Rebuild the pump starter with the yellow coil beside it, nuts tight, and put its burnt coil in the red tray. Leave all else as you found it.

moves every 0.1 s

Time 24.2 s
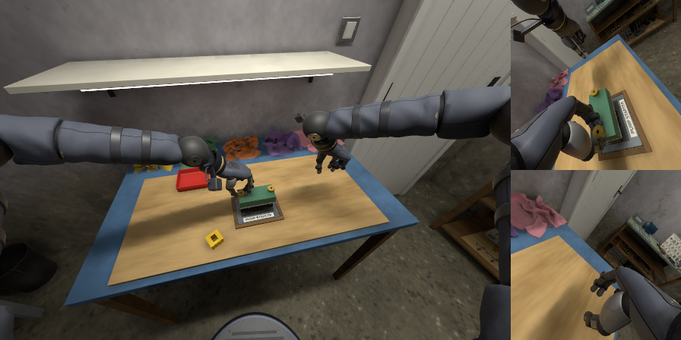C542 R563601361500600500593500536036t515522624i524572625m506572625r490540566l479539560e597523303 L489608340500600501411500455017t514470624i524438625m506438625r490460558l479460553e399531299 E498543

L499500500499471500500
L500500500499471500500r500498499l500499499
L500500499500466500500
L500500500500461500500
L500500500500456500500e524502514
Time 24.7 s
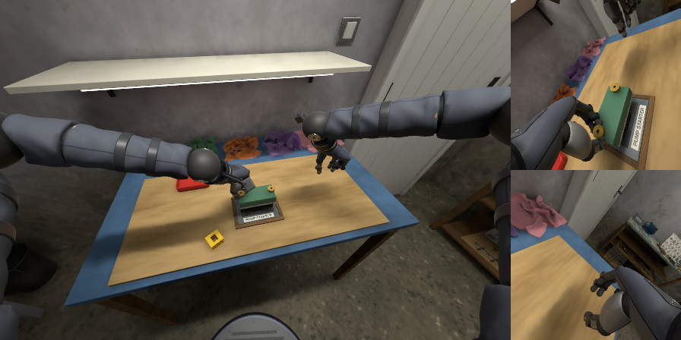C542 R563601360500600500593500536036t515522624i524572625m506572625r490540566l479539560e597523303 L489608340500600500459500409017t515470624i524437625m506439625r490458556l478458551e403531301 E498543

L500500500500450501500
L501500500500444501500t501481494m500510496e547498521
L500500500500441500500
L500500500500440500500e551506517
L500500500500440500500
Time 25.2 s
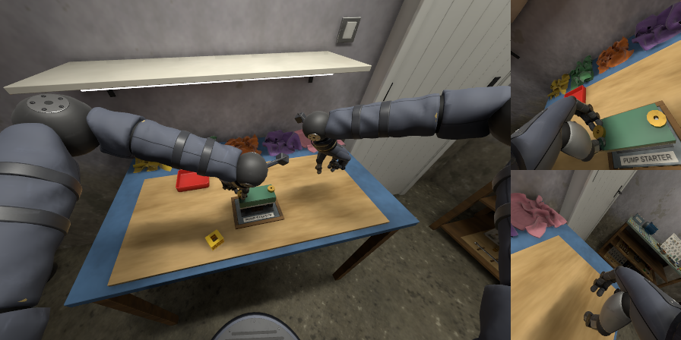C542 R563601361500600500593500536036t515522624i524572625m506572625r490540566l479539560e597523303 L489608340501600500549500413017t514470624i523438625m506439625r490458556l478458551e426532311 E498543

L500500500500446501500e538510509
L500500500499468501500
L500499500499489500500
hold
L499500500500500500500
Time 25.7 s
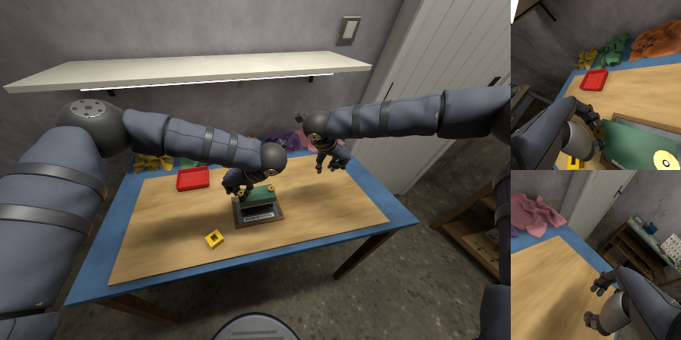C542 R563601360500600500593500536036t515522624i524572625m506572625r490540566l479539560e597523303 L490608340500600500586500448017t514470624i523438625m506439625r490458556l478458551e437535313 E498543

Lt502485496i499507498m500507497
Lt500496499i500502499m500502499
L500500500500505500500t500501500i500499500m500499500
L500500500500522500500t500502500i500498500m500498500
L500500500500540499500t500503500i500497500m500497500
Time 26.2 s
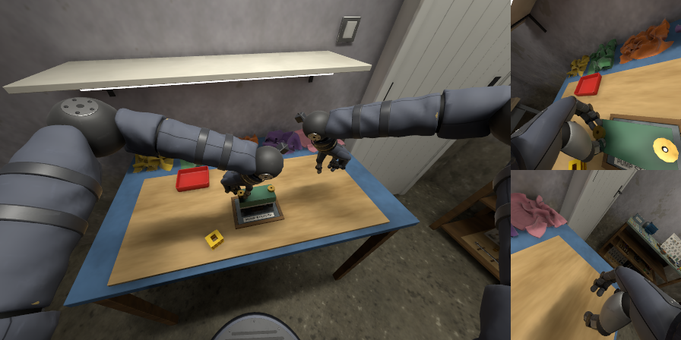C542 R563601360500600500593500536036t515522624i524572625m506572625r490540566l479539560e597523302 L489608340500600500578500437021t514472624i524437625m506437626r490458556l478458551e434534313 E498543

L499500500500552499500t500504500i500496500m500495500e461487489
L499500499500557500500t501503500m500495500r500502503l500501504
L500499499500559500500t501501500i500497500r500502506l500501503e449497483
L500499499500559499500l501502506e448499479
L499500500500556499500r500500502
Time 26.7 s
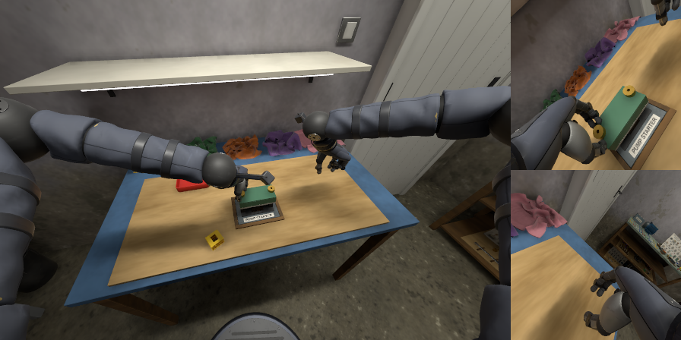C542 R563601361500600500593500536036t515522624i524572625m506572625r490540566l479539560e597524303 L490608340499600499485499401029t514476624i524432625m506431626r490460561l478460555e411531305 E498543

L500500500500552499500r500500502l500500503e468496481
L500500500500544499500r500500502l500500502e483489486
L500499501500535499500
L500499501500529499500r500500502
L500499501500527499500r500500502e492511499
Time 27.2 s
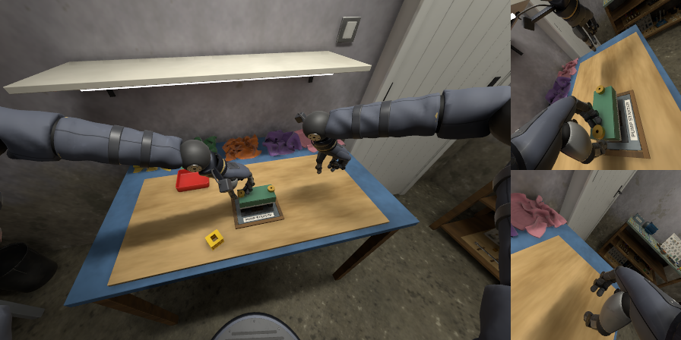C542 R563601361500600500593500536036t515522624i524572625m506572625r490540566l479539560e597523303 L489608340499600500421499439029t514476624i524431625m506431626r490460564l478461559e401528299 E498543

L500499501500529500500r500500502e488531502
L500500500500531500500e489543504
L499501500500533499500
L499500500500535499500
L500500500500540500500
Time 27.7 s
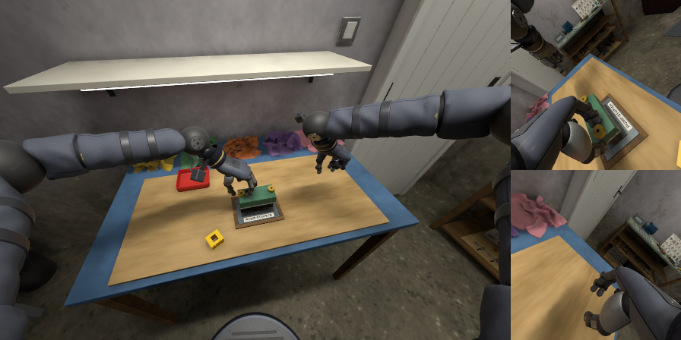C542 R563601360500600500593500536036t515522624i524572625m506572625r490540566l479539560e597523303 L489608340500600499400500500029t514476624i524431625m506431626r490460566l479461559e398546301 E498543

L501500500501547500500e525522517
L501501500501554500500
L501500500500558500500e547510523
L501500500500560500500
L501500500501560500500e556498519
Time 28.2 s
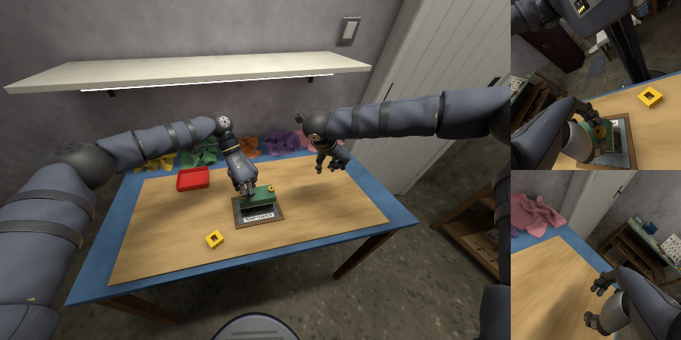C542 R563601360500600500593500536036t515522624i524572625m506572625r490540566l479539560e597523303 L490608340501600500449501586029t514476624i524431625m506431626r490460566l479461559e418554311 E498543

L500500499500547501500
L499499500500523502500
L498500500501506501500
hold
hold
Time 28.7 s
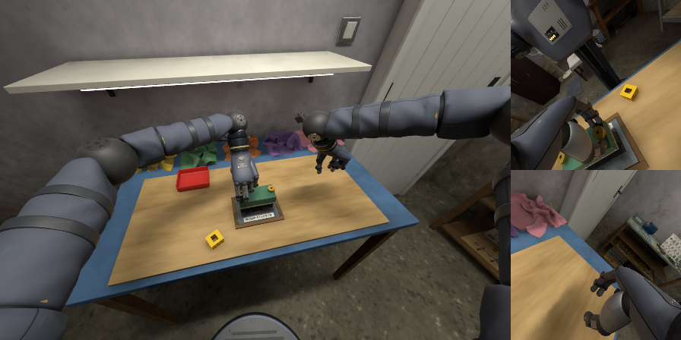C542 R563601361500600500593500536036t515522624i524572625m506572625r490540566l479539560e597523303 L489608340501600500478500597029t514476624i524431625m506431626r490460566l479461559e430553314 E498543

Lt501495500i500504501m500505500
hold
L500500500500499501500t500495500i500505500m500506500
L500500500t500501500i500507500m500506500
L500500500500499500500t500501500i500507500m500501500
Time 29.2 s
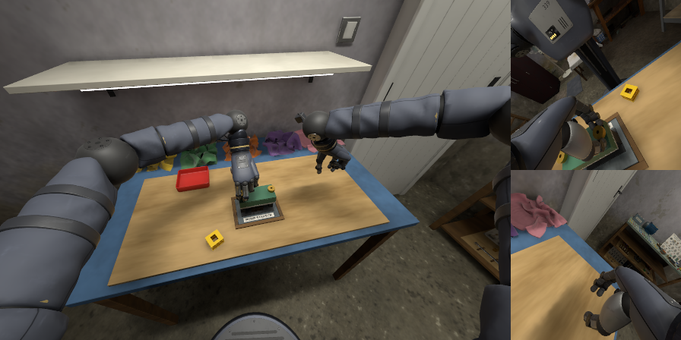C542 R563601361500600500593500536036t515522624i524572625m506572625r490540566l479539560e597523303 L490608340500600500477500597020t515473625i524438626m506437626r490460566l479461559e430553314 E498543

L500500500500495500500t500498499i500501499m500502499
L500501501500477500500t501489498i499503498m500505498r500500499
L499501501500457500500t502482495i498508496m500509496r500500497l500500497e461501490
L499500500501446500500t502484496i498509497m500507497l501500497
L499499500501443500500t502484495i498510497m500509496r500500497e448494480
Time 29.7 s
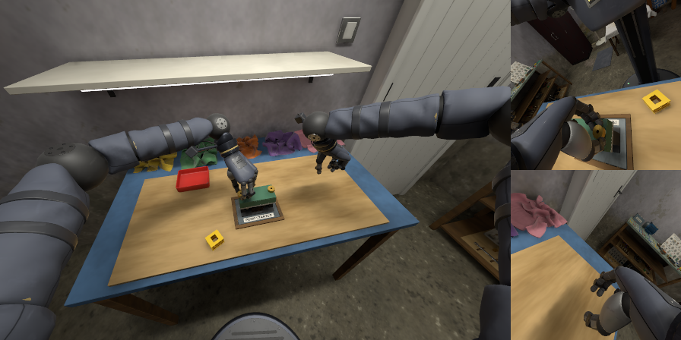C542 R563601361500600500593500536036t515522624i524572625m506572625r490540566l479539560e597524303 L490609340499600500423499563017t515470624i524438625m506438625r490460563l479461557e416554311 E498543

L499499500500443499500t502482495i498511497m500510496r500500497l501499498
L499500500500445499500t503480493i498512496m500511495l500499498e461481478
L500499500500453499500r500500497l500500498
L500499500501461499500l500500498e486468487
L500499500501465500500r500499497l500499498
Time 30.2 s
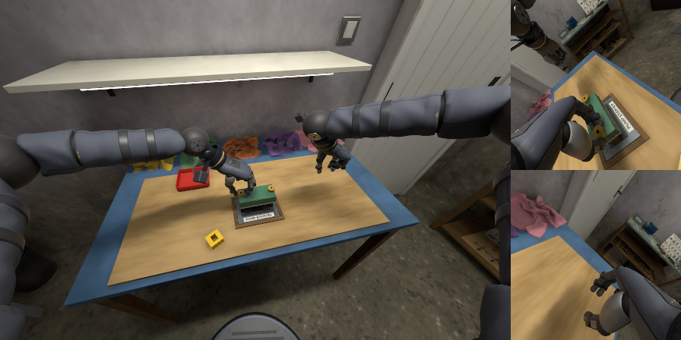C542 R563601361500600500593500536036t515522624i524572625m506572625r490540566l479539560e597523302 L490608340500600500402500481017t515470624i525439625m507438625r490460559l479460553e399543301 E498543

L500499500500467500500t502485496i498508498m499508497l500499498
L500499500500469500500t502486496r500499498l500499498
L499500499500470500500e504484498
L499500499499471500500i498508497r499499499l500499499
L499500500499469500500t503485496i498509497
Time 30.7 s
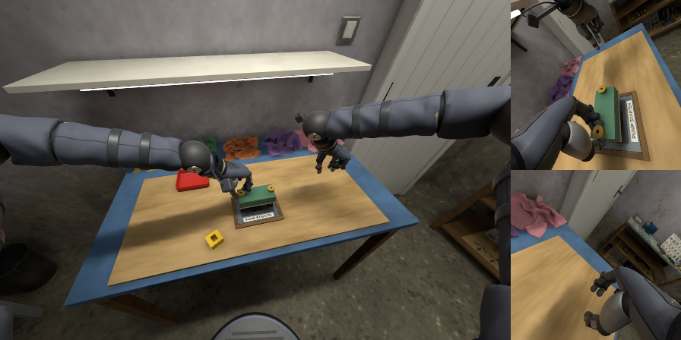C542 R563601360500600500593500536036t515522624i524572625m506572625r490540566l479539560e597523302 L489608340500600499427500431017t514470624i524438626m506438626r490458557l478458551e400531299 E498543

L500500500500464501500t503482495i498510497m500510496r499499499
L500500500500459501500t503482494i498511496r500498499
L500500500500454500500t502486496i498509497m500508497
L500500500500448500500t502483495i498510497m500509496e539501520
L500500500500443501500t502485495i498508497m500508496
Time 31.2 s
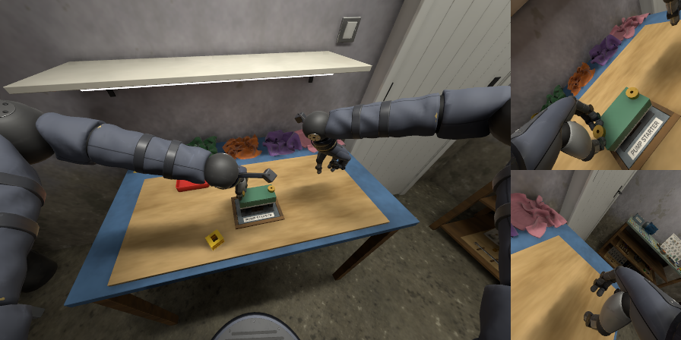C542 R563601360500600500593500536036t515522624i524572625m506572625r490540566l479539560e597523303 L490608340501600500492500400017t515470624i525438626m506438625r490457556l478458551e411532306 E498543

L500500500500441501500t502483495i498510497m499509496e552501519
L500500500500440500500t503480494m499510496
L500499500500440500500t503479493i497511496e545509512
L499500500499452501500
L500500500499475501500
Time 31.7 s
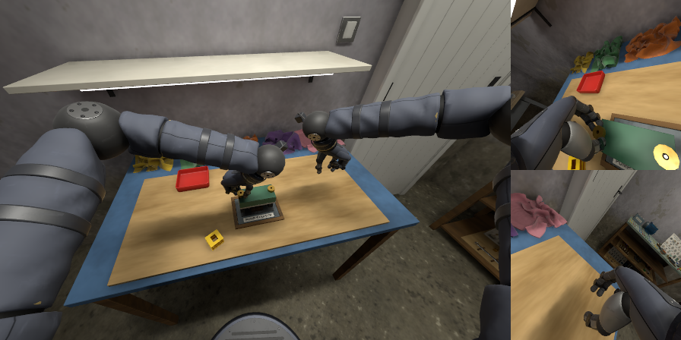C542 R563601360500600500593500536036t515522624i524572625m506572625r490540566l479539560e596523302 L489608340500600500584500446017t515470624i524439625m506439625r490457556l478458551e435536313 E498543

Lt503482494i498509497m500509496
L499499499500499500500t502486496i499507498m500507497
hold
Lt502484495i499508497
Lt501491498i499505499m500504499
L500500500500501500500t500499500i499500500m500501500
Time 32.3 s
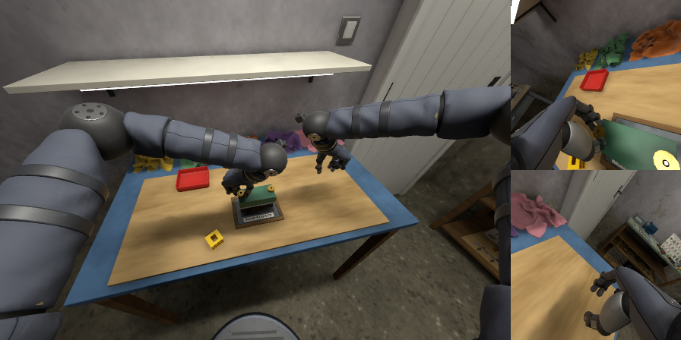C542 R563601360500600500593500536036t515522624i524572625m506572625r490540566l479539560e597523302 L489608340500600500586500448017t515471624i524438625m506438625r490457556l478458551e436536314 E498543

L500500500500510500500t500501500i499499500m500499500
L500500500500528500500t500502500i500497500m500497500
L499500500500544499500t500503500i500497500m500496500e469489492
L499500499500553499500t500504500i500495500m500495500r500501502l500501501
L499499499500558499500r500502503l500502504e451492484
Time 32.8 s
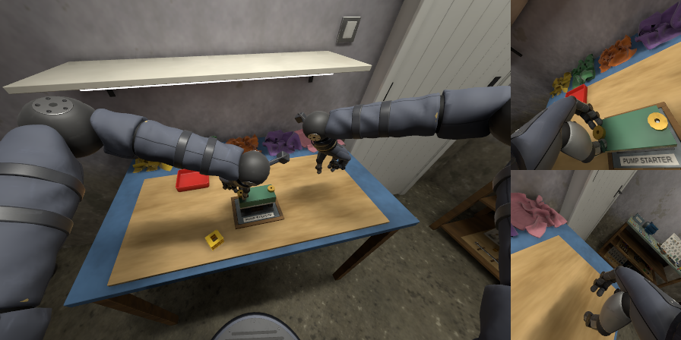C542 R563601360500600500593500536036t515522624i524572625m506572625r490540566l479539560e597523302 L489608340500600500552500415025t515474625i524435626m506434626r490457556l478458551e424533311 E498543

L500500500500560500500t500501500r500502507l501503504
L500500500500558500500r500500504l501501505e451500479
L500500499500554499500t500499500m501500500r500500502
L500499500500550499500r500500502l500500503e472493482
L500499501500542499500
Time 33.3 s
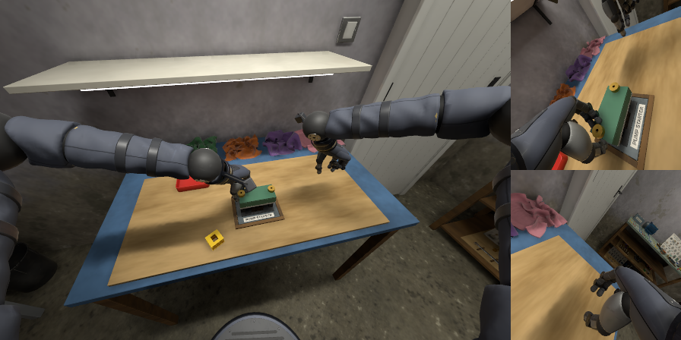C542 R563601360500600500593500536036t515522624i524572625m506572625r490540566l479539560e597523303 L490608339499600500444499417029t515475625i524431626m506432626r490459562l479460557e403531301 E498543

L500499501500533499500r500500502l500500502e492491492
L500500501500529499500r500500502
L500499502500528499500e493511499
L500500501500530499500r500501501e489531502
L499500500500532500500r500501501
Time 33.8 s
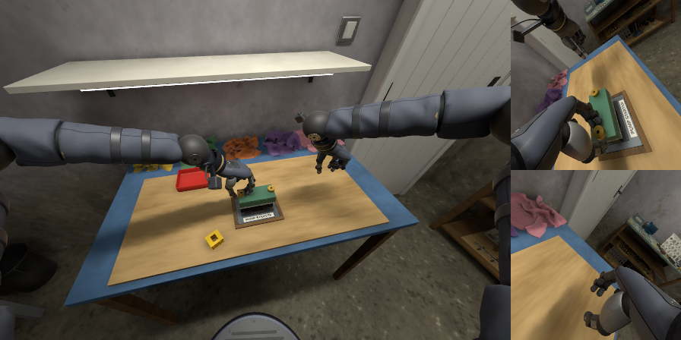C542 R563601361500600500593500536036t515522624i524572625m506572625r490540566l479539560e597523303 L490608340500600500408500461029t515475625i524431626m507432626r490459565l478461559e398535299 E498543

L499500500500533500500
L500500500500536500500
L501500500500544500500
L501500500500550500500e530520519
L501501500500555500500
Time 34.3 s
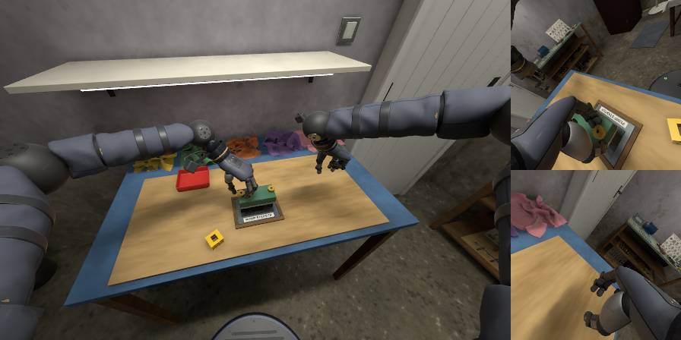C542 R563601361500600500593500536036t515522624i524572625m506572625r490540566l479539560e597523303 L489608340500600500406500534029t515475625i524431626m507432626r490460566l478460559e405550306 E498543

L500500500501559500500e548509522
L500500499500560500500
L500500500500558500500e553499516
L500500500500538501500
L500499500501515501500
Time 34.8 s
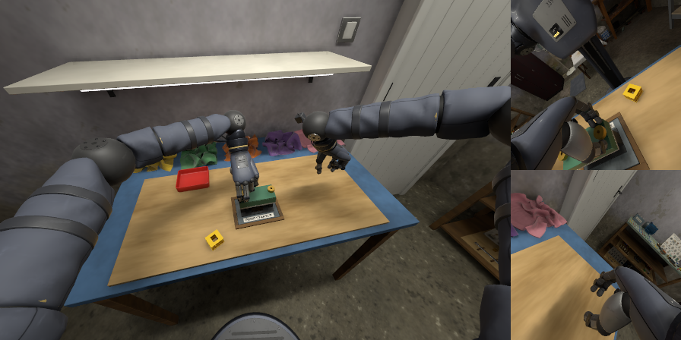C542 R563601360500600500593500536036t515522624i524572625m506572625r490540566l479539560e596524303 L490608340501600499475501597029t515475625i524431626m507432626r490460566l478460559e429553314 E498543

hold
hold
hold
hold
Lt500494500i500506500m500506500
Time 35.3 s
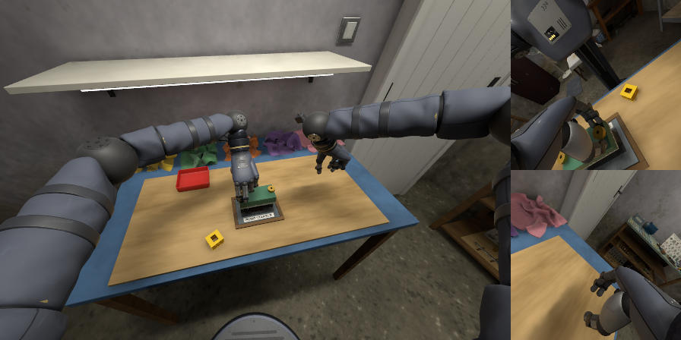C542 R563601360500600500593500536036t515522624i524572625m506572625r490540566l479539560e597524303 L489608340500600500478500598029t515475625i524431626m507432626r490460566l478460559e429553314 E498543

hold
L499500500500499500500t500495500i500507500m500506500
Lt500500499i500507499m500507499
L500500500500498500500t500495499i499503499m500504498
L500500500500495500500t501486496i499505498m499506497r500500498l501500499
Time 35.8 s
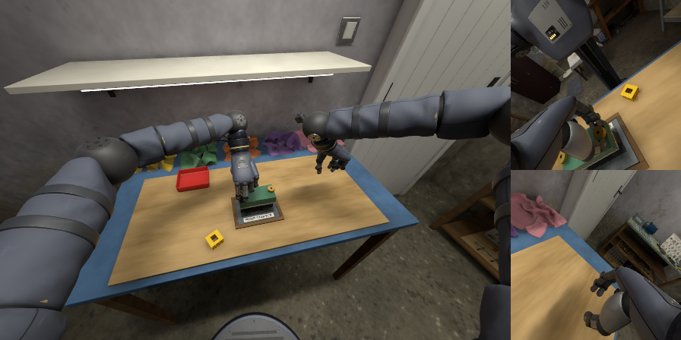C542 R563601361500600500593500536036t515522624i524572625m506572625r490540566l479539560e597524303 L489608340500600500476500597019t515473625i524439626m507438626r490460566l478460559e429553314 E498543

L499500501500477500500t502478494i498508497m499509496r500500497l501500497
L500500501500457500500t503477492i498510496m499511495r500500497e461500490
L500500500500446500500i498511496r500500497l501500497
L500500500500443500500t502479493r500500497e449493479
L500500500500443500500r500500497l500500498
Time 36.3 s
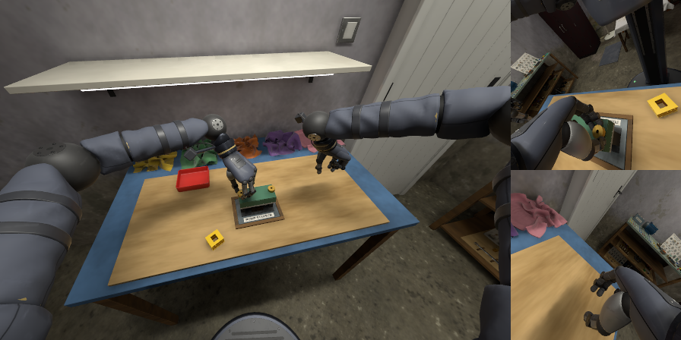C542 R563601361500600500593500536036t515522624i524572625m506572625r490540566l479539560e597524303 L490608340499600500416499555016t515469624i524438625m506438625r490460561l479460555e410552308 E498543

L500500500500445500500r500500497l500500498e463481479
L500499500501453499500
L500499500501462499500r500499497l500499498e486470487
L500499500500466499500
L500499500500468500500e504462494
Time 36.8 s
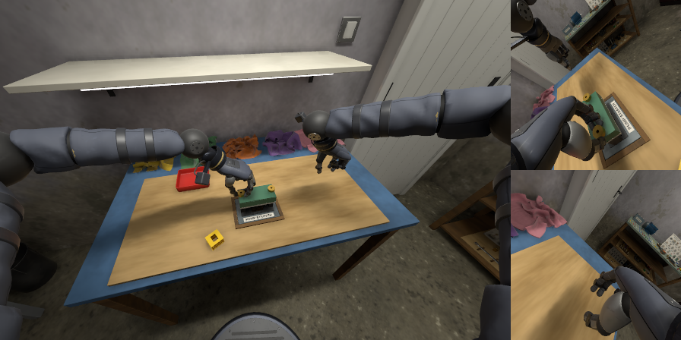C542 R563601361500600500593500536036t515522624i524572625m506572625r490540566l479539560e597523303 L490608340500600500403500475017t515470624i524438625m506438625r490459557l479460552e398538300 E498543

L500499500500470500500r499499499l500499499
L500500500499471500500e506480498
L500500500499472500500
L499500500500471500500r500498499
L499500500500467500500
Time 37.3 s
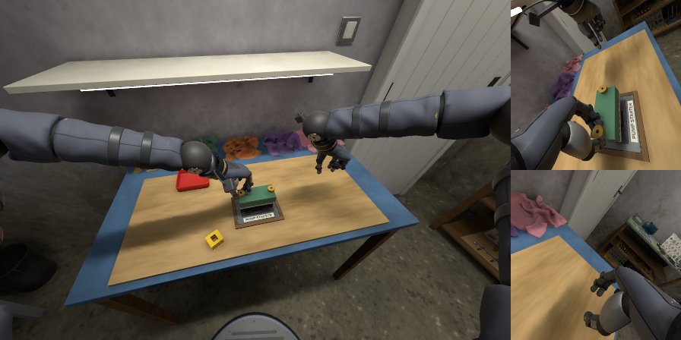C542 R563601360500600500593500536036t515522624i524572625m506572625r490540566l479539560e597523303 L490608340500600500429500429016t515469624i524438625m506438625r490458556l478458551e402528299 E498543

L500500500500461500500
L500500501500456500500
L500500501500449500500e534499518
L499500501500444501500
L499500501500441501500e551500519
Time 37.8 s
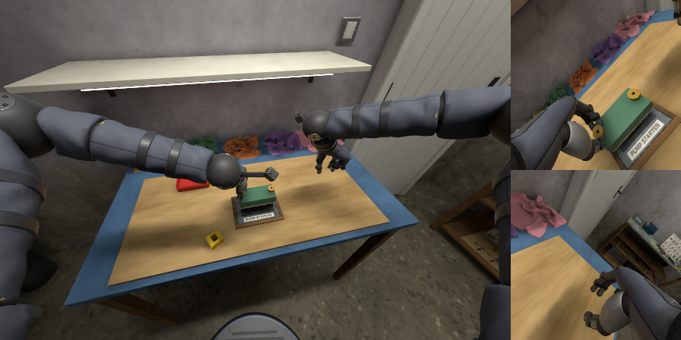C542 R563601361500600500593500536036t515522624i524572625m506572625r490540566l479539560e597523303 L490608340501600500497500400016t515470624i524438625m506438625r490457556l478458551e416530307 E498543

L499500500500440501500
L499500500500441501500e547508513
L499499500500446501500
L499499500500467500500
L499500499500489500500
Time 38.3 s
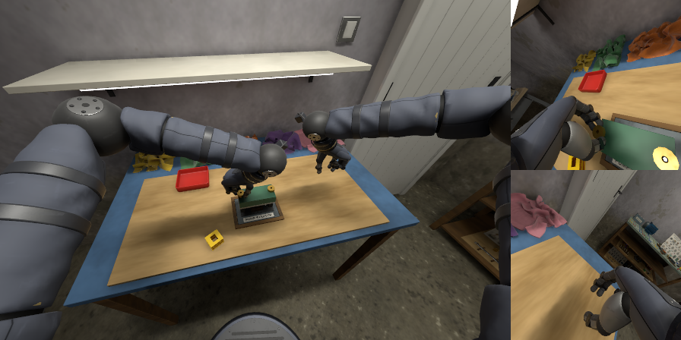C542 R563601360500600500593500536036t515522624i524572625m506572625r490540566l479539560e596523302 L489608340500600500585500448016t515470624i524439625m506438625r490457556l478458551e436534313 E498543

hold
hold
Lt501485496i498508498m500508497
L499500500500505500500t500496499i499502499m500502499
L499500500500521500500t500501500i500499500m500499500
